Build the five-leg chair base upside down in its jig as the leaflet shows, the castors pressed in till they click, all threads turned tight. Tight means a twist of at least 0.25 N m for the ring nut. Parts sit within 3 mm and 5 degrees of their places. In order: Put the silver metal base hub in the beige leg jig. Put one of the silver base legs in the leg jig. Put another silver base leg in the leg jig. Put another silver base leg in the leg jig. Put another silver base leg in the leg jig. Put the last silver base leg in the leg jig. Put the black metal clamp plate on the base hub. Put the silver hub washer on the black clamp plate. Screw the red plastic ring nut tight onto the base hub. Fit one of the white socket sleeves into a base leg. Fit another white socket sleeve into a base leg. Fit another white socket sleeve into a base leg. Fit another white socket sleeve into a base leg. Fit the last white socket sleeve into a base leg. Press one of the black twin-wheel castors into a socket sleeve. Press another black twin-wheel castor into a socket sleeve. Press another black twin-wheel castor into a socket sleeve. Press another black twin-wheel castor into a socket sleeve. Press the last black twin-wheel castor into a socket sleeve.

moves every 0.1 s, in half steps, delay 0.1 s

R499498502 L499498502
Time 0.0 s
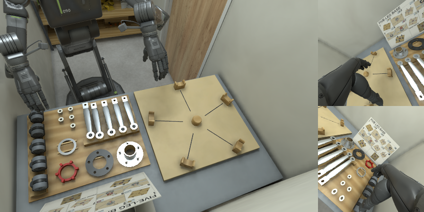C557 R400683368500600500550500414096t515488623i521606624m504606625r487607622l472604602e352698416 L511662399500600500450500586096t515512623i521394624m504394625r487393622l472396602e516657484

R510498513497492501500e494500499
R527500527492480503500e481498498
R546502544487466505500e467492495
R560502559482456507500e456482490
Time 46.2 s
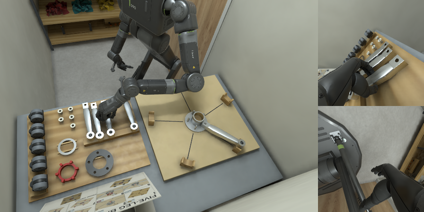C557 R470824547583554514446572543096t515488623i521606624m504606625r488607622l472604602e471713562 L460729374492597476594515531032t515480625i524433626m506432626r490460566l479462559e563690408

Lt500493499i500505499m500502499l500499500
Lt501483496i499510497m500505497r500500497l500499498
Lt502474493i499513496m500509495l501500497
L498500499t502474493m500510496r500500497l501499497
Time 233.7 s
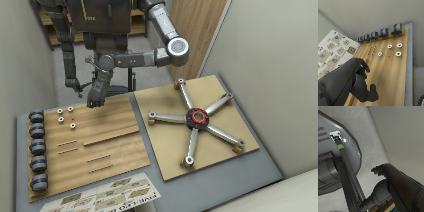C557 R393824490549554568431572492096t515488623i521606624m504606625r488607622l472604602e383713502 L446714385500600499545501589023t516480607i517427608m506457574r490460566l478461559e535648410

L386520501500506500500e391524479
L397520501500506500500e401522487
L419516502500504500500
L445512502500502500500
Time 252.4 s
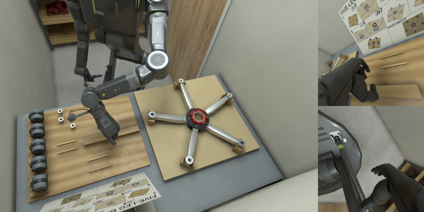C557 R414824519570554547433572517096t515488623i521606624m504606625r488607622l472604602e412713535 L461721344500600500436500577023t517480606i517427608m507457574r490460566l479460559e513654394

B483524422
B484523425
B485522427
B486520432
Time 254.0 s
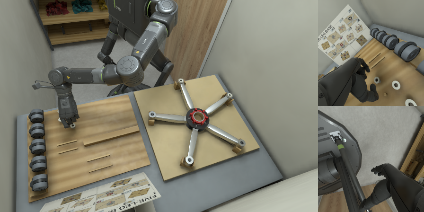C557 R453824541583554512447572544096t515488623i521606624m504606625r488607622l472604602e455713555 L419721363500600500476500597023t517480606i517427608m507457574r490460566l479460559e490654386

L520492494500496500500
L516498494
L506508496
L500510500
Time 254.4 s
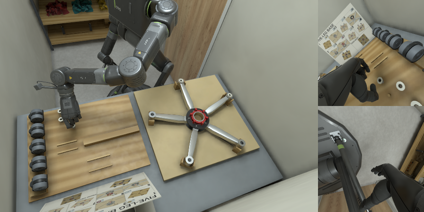C557 R454824541583554512447572544096t515488623i521606624m504606625r488607622l472604602e455713555 L422721362500600500475500597023t517480606i517427608m507457574r490460566l479460559e493654385

L499508502
hold
hold
hold
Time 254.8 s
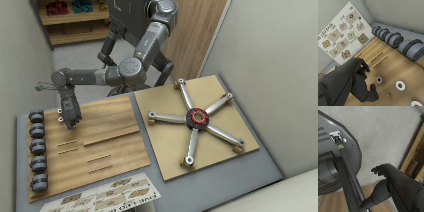C557 R453824541583554512447572544096t515488623i521606624m504606625r488607622l472604602e455713555 L422722362500600500475500597023t517480606i517427608m507457574r490460566l479460559e493655385

L498510499
L494524498
L494536498
L494544499499500502500
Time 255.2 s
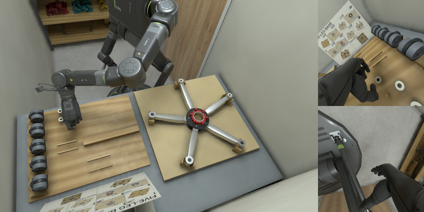C557 R454824541583554512447572544096t515488623i521606624m504606625r488607622l472604602e455713555 L422725362500600500475500597023t517480606i517427608m507457574r490460566l479460559e492656386

L497546501
L500540500
L501532498
L500522500
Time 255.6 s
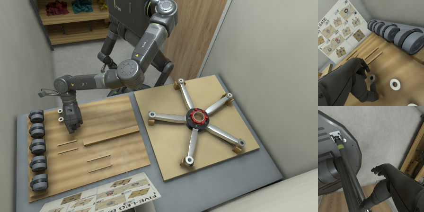C557 R453824541583554512447572544096t515488623i521606624m504606625r488607622l472604602e455713555 L421734362500600500475500597023t517480606i517427608m507457574r490460566l479460559e490661388

L500512500
hold
hold
hold
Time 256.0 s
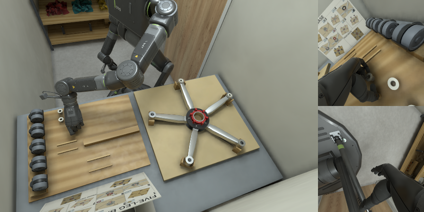C557 R454824541583554512447572544096t515488623i521606624m504606625r488607622l472604602e455713555 L421737362499600500475500597023t517480606i517427608m507457574r490460566l479460559e490663389

Lt500495500i500505500
L500498500
Li500505500
Lt501498500i501505500
Li501505500
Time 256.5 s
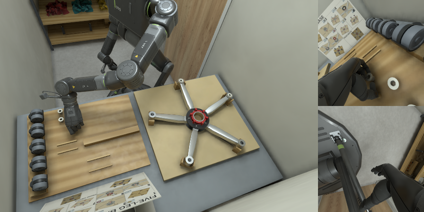C557 R454824541583554512447572544096t515488623i521606624m504606625r488607622l472604602e455713555 L421737362499600500475500597015t517475606i517432608m507457574r490460566l479460559e490663389

Lt500498500i500505500
Lt500497500i500505500
Lt500496500i501505500
Lt500496500i501505500
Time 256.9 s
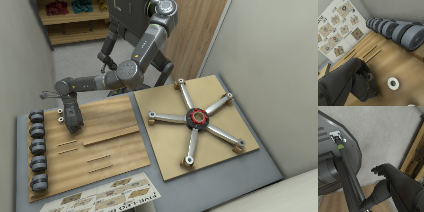C557 R454824541583554512447572544096t515488623i521606624m504606625r488607622l472604602e455713555 L421737362499600500475500597009t517472606i518439608m507457574r490460566l479460559e490663389

Lt500496500i500505500
Lt500500499i500502499
Lt501498498i501504497m500500499r500500499l500500499
Lt501495497i501506496m500500497r500500497l500500497
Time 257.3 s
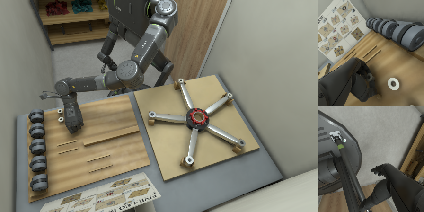C557 R454824541583554512447572544096t515488623i521606624m504606625r488607622l472604602e455713555 L421737361499600500475500597006t517470606i518442608m507457574r490460566l479460559e490663389

Lt500493497i501507496m500500497
L499494502t500494497i501508496m500500497r500500497l501499498e494492498
L499486502t500494498m500500497r500500497l501499498
L499472502i502509496m500500497l501499498
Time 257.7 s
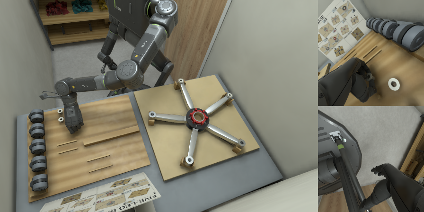C557 R454824540583554512447572544096t515488623i521606624m504606625r488607622l472604602e455713555 L421737361500600500474500597003t518467605i518442608m507457570r490460562l479460556e490662389

L499462502t500496498i501508496m500500497r500500497l500500498
L510446498i502509496m500500497l500500498
L528432490501502498500t500498498i501506497m500500497r500499497l500500498
L556436481503504499500t500499499i501505498l500499498e564458463
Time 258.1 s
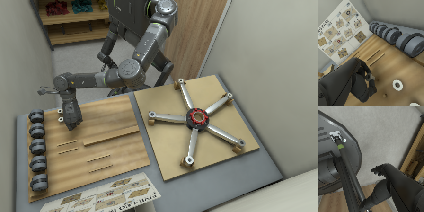C557 R453824541583554512447572544096t515488623i521606624m504606625r488607622l472604602e455713555 L423727361499600500475500597002t518467606i519442608m507457566r490460559l479459553e492658386

L589454471503506499500m500499498
L611468465504508500500t500498498i501506497r500499499
L616476463504510500500t500496498i501507497m500499499
L614478464504510500500t500497498i501506497m500499499r499499499l500500499e623474484
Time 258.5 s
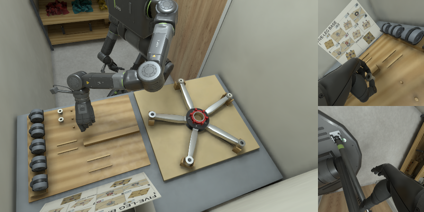C557 R454824541583554512447572544096t515488623i521606624m504606625r488607622l472604602e454712555 L442718355500600502480498598003t518467606i518442608m507456564r490459557l478458552e511651378

L613480466505508498500t500498498r499499499e621470494
L615482465505508498500t500499499i501505498e618470504
L614482464503508497500m500500501r500499500l500500501
L614484464504508500500r500500501
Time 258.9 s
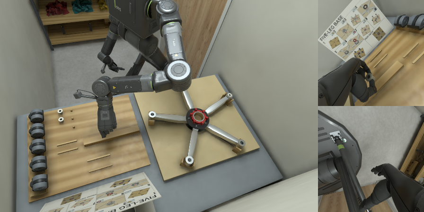C557 R454824540583554512447572544096t515488623i521606624m504606625r488607622l472604602e455713555 L470713347501600505487495599004t518467606i518442608m507455563r490458556l478458551e543644378

L611486465504508500500i501505497m500501502
L614486464505508498500
L614486464503508497500
L611488465503510497500t499498498
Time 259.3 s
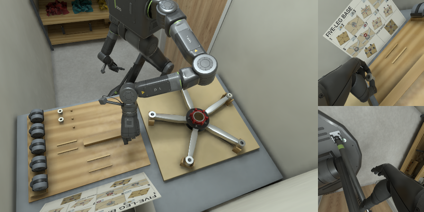C557 R454824541583554512447572544096t515488623i521606624m504606625r488607622l472604602e455713555 L492711341501600508493492599003t518467606i518442608m507456565r490458557l478458552e560641384

L614488464503510497500i501504498m500499499l501500500
L612488464503508499500
L611490465503508499500
L614492464504508500500i501506497
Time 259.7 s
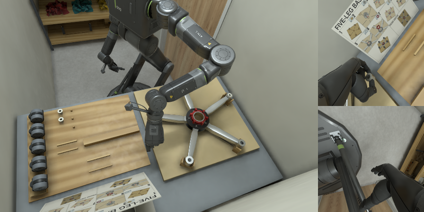C557 R454824541583554512447572544096t515488623i521606624m504606625r488607622l472604602e455713555 L520709333503599511500489599004t518467606i519442608m507455564r490458557l478458552e580637397

L614494463505508498500t500497498r500499499
L614494464503508497500t500496498i501507496m500500499l500500499
L611496465503510499500t500495497i501508495
L608500466503510499500t500494497i501509495r500500499e523496523
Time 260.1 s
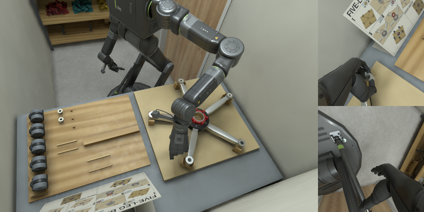C557 R454824541583554512447572544096t515488623i521606624m504606625r488607622l472604602e454713555 L545708326505599514506486599003t518467606i518442608m507455563r490457557l478458551e588634405

L593506471501508498500e512502512
L573512477502506496500e505502504
L548518484e500502496
L526516490501502498500e497502497
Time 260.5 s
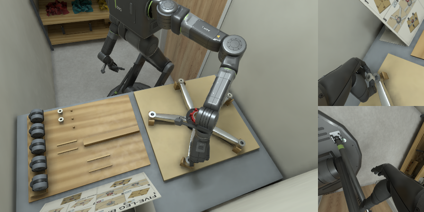C557 R454824541583554512447572544096t515488623i521606624m504606625r488607622l472604602e455713555 L562710321506599515510485598003t518467606i518442608m507455563r490457556l478458551e589634407

Lt500496497i501508496
Lt500498498i501505497
Lt500499499
Lm500500501r500500501l501500501
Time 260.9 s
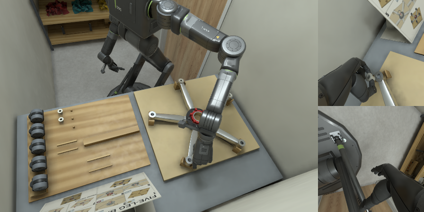C557 R454824541583554512447572544096t515488623i521606624m504606625r488607622l472604602e454713555 L564712320507599515511485598003t518467606i518442608m507455563r490457556l478458551e589634406

Li501505498
Lm500501502
L494498499
L493498501
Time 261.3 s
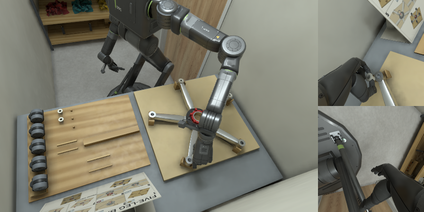C557 R454824541583554512447572544096t515488623i521606624m504606625r488607622l472604602e454713555 L564712320507599515511485598003t518467606i518442608m507456565r490457557l479458552e589634406

hold
hold
hold
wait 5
L490506498504500506500
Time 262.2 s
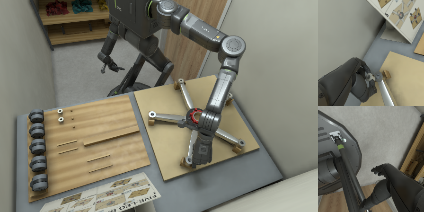C557 R454824541583554512447572544096t515488623i521606624m504606625r488607622l472604602e454713555 L563712320507599515511485598003t518467606i518442608m507456565r490457557l479458552e589634406

L485516495506498511500
L486524496504498511500
L494526499
L497520501
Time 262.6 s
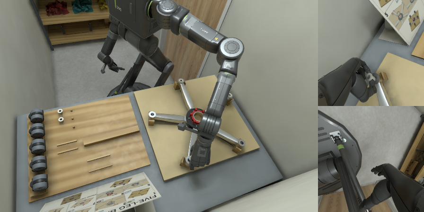C557 R454824540583554512447572544096t515488623i521606624m504606625r488607622l472604602e454713555 L561717320500598518511482598003t518467606i518442608m507456565r490457557l479458552e587635404

L497514501
L496506498
L496500494
L497498492
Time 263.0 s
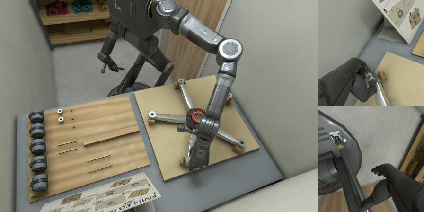C557 R454824541583554512447572544096t515488623i521606624m504606625r488607622l472604602e454713555 L561719320500598518511483598003t518467606i518442608m507456565r490457557l479458552e586636403

L496500494498500499500
L497500497488500502500r500500501l500501501
L498500499477500503500t500497498i501505497m500499499r500501500
L499502502472500503500t500495497i501505497r500500499l500500499
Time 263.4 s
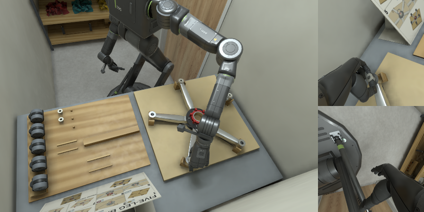C557 R454824541583554512447572544096t515488623i521606624m504606625r488607622l472604602e454713555 L561719319500599512511488599004t518468607i519443608m507456565r490457558l479459552e586635403

L498502504472500503500i501506496m500499498
L496502505t499494496i501507496
L495502502t499493496r500499499
Lt499496497i501506497
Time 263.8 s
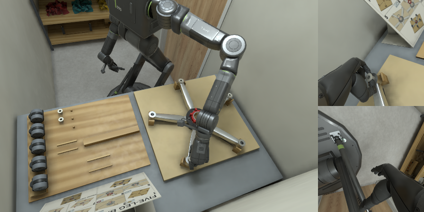C557 R454824541583554512447572544096t515488623i521606624m504606625r488607622l472604602e454713555 L561720319498600498511503599004t518467607i518443608m507455563r490457557l478459551e590634408

L496498500498500499500t500497498i501505498
Lt500496497i501506497
Li501507496
Lt500498498i501504497
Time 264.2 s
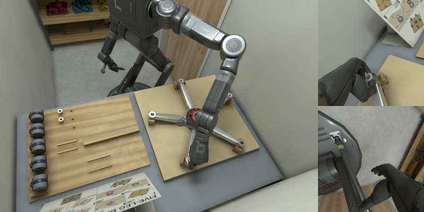C557 R454824540583554512447572544096t515488623i521606624m504606625r488607622l472604602e454713555 L561720319498600497511503599004t518467607i518442608m507455563r490457556l478459551e590634408

Lt500499499i500502499
Lt500501500i500499500
Lt500502500i500499500
Lt500502500i500498500
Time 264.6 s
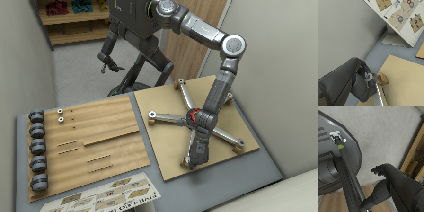C557 R454824541583554512447572544096t515488623i521606624m504606625r488607622l472604602e454713555 L561720319498600497511503599005t518468607i518441608m507455563r490457556l478459551e590634408

Lt500503500i500498500
Lt499506501i499493499m500501502r500501501l500501501
Lt499510500i499488499m500501505r500500503l501502503
Lt499507500m500502507r500502506l501502505
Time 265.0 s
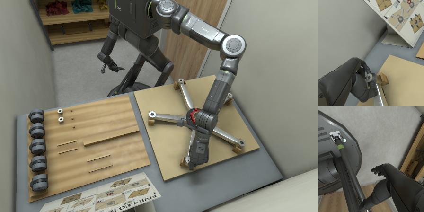C557 R454824541583554512447572544096t515488623i521606624m504606625r488607622l472604602e454713555 L561720319498600497511503599013t517473607i518436608m507455564r490457557l478459552e590634408

Lt499503499i499495500m500501507r500501503
Lm499500505r500503504
Lt500499500m499500503r500502504l500500502
Lm500500502r500501504
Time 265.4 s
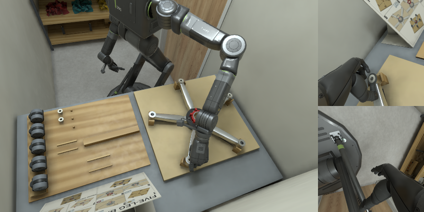C557 R454824541583554512447572544096t515488623i521606624m504606625r488607622l472604602e454713555 L561720319498600497511503599021t516478606i517428608m506457572r490460563l479461556e590634408

Ll500500502
Ll500500502
L497494501t500502500i500498500
L497478501
L490458502
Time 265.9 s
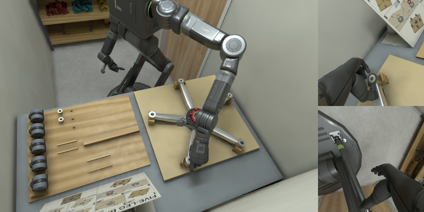C557 R454824541583554512447572544096t515488623i521606624m504606625r488607622l472604602e454713555 L561719319498600497511503599021t517478607i517428608m506457574r490460566l478461559e590634408

L467442510500504500500
L439440519500506500500
L407458529502506501500e505504504
L385480535502508501500e492510488
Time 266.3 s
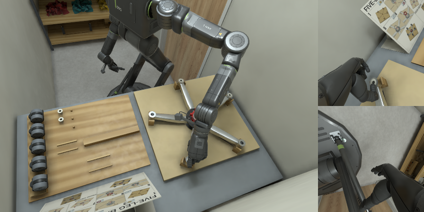C557 R454824541583554512447572544096t515488623i521606624m504606625r488607622l472604602e454713555 L555709321498600497513504599023t517480607i517426608m506457574r490460566l478461559e593632411

L374494539501510498500e483510475
L376500540501510498500
L376500540500510500500
L375500542502510501500
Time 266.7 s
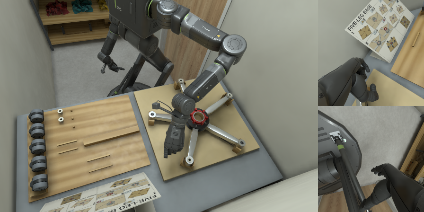C557 R454824540583554512447572544096t515488623i521606624m504606625r488607622l472604602e454713555 L527707330498600497520503598023t517480607i517426608m506457574r490460566l478461559e587635404

L373502541503510499500
L375504542501510498500
L376506540500510500500
L376506540500510500500
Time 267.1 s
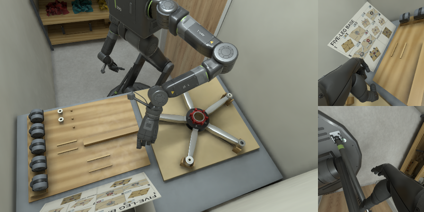C557 R454824541583554512447572544096t515488623i521606624m504606625r488607622l472604602e454713555 L503707338498600498527502596023t517480607i517426608m506457574r490460566l478461559e579637396

L376508540501510498500e417514446
L376508540503510499500e409510449
L374508539500510500500
L376510540500508500500
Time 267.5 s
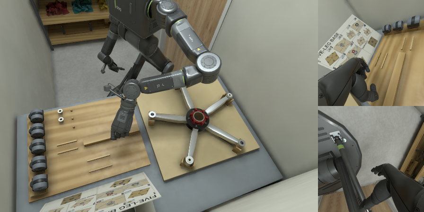C557 R454824541583554512447572544096t515488623i521606624m504606625r488607622l472604602e455713555 L474709347499600499534501594023t517480607i517426608m506457574r490460566l478461559e556641382

L375512542500510500500
L378514541501510498500e388518477
L378516541501510498500e386516485
L376516540500508500500e382516495
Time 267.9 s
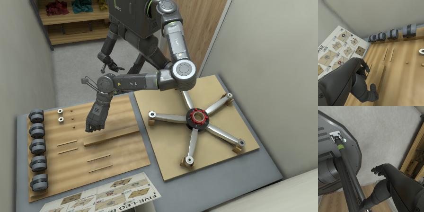C557 R454824540583554512447572544096t515488623i521606624m504606625r488607622l472604602e455713555 L451712354499600499540501592023t517480607i517426608m506457574r490460566l478461559e538645377

L378518541500508500500e385520504
L378518541500510500500e390520513
L386518537500510500500e393520521
L395518535500508500500e406518526
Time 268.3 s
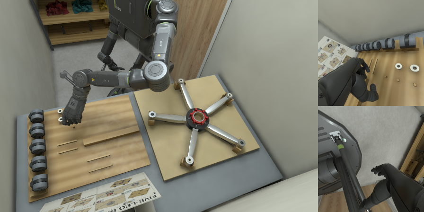C557 R454824541583554512447572544096t515488623i521606624m504606625r488607622l472604602e455713555 L425716363500600500546500589023t517480607i517426608m506457574r490460566l478461559e513649378

L418516528500506500500e425516526
L444514519499504502500e447510521
L470512509499502502500
L490512502
